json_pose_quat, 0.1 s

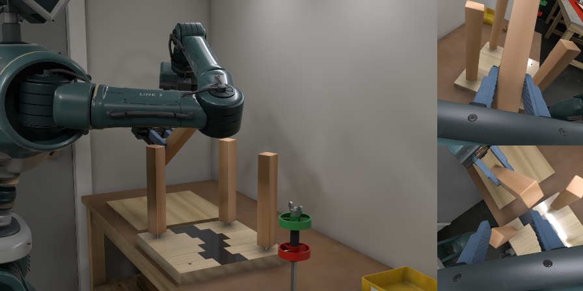R 417 32 350, 10 52 -85, 94 -33 -10, 58. L 442 160 236, 14 -93 -34, -98 -18 7, 34. Base. Camera -153 -1319 549, 44 88 -20, 89 -45 0
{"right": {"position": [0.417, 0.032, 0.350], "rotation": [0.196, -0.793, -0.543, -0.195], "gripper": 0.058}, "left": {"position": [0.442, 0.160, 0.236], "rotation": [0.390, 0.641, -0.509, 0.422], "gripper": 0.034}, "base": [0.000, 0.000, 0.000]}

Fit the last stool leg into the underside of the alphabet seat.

{"right": {"position": [0.428, 0.031, 0.352], "rotation": [0.225, -0.742, -0.591, -0.223]}, "left": {"position": [0.440, 0.157, 0.241], "rotation": [0.407, 0.610, -0.530, 0.426], "gripper": 0.000}}
